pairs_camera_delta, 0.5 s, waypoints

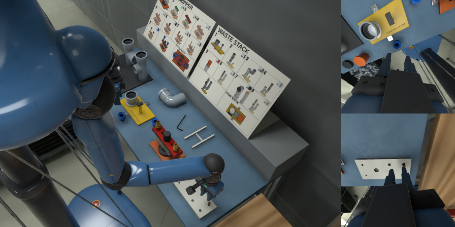R 141 313 1208, 0 64 77, 69 56 -46, 22. L -238 -68 1417, 1 64 77, -2 77 -64, 39. Base. Camera 1204, 0 -64 -77

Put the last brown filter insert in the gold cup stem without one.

R: position x=+11 y=+25 z=+5 rotation rx=-0.4 ry=+0.3 rz=-0.3 | L: position x=+0 y=+0 z=-1
